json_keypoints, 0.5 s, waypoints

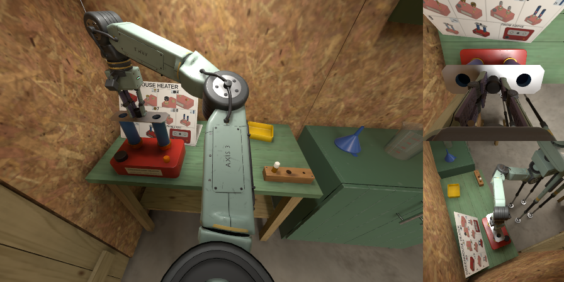R 698 319 1058, 0 0 -100, 1 -100 0, 25. Base. Head 5 43. Camera 239 7 1354, 73 6 -68, 9 -100 0
{"arm": {"points": [697.8, 319.0, 1178.4, 697.6, 341.4, 1058.4, 697.9, 296.3, 1058.5]}, "base": [0.0, 0.0, 0.000], "head": [0.087, 0.744]}

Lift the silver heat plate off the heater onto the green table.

{"arm": {"points": [697.6, 318.6, 1201.3, 697.6, 335.8, 1081.3, 697.8, 301.2, 1081.3]}}
